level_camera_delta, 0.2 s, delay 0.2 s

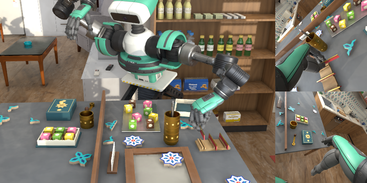R -252 305 1385, 0 100 0, -58 0 -82, 96, tips 15 -12 123, 21 106 124, 4 106 125, -13 107 122, -28 104 102. L 222 536 948, -1 100 -1, 99 1 10, 0, tips 15 -39 124, 24 -51 126, 6 -53 125, -10 -41 57, -22 -41 52. Base. Camera 602, 0 39 92, 100 0 0

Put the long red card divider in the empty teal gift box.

R500500501500500500500 L494490609501514500500t502489497i498506498m500504498r499498499l500500500 B500500500
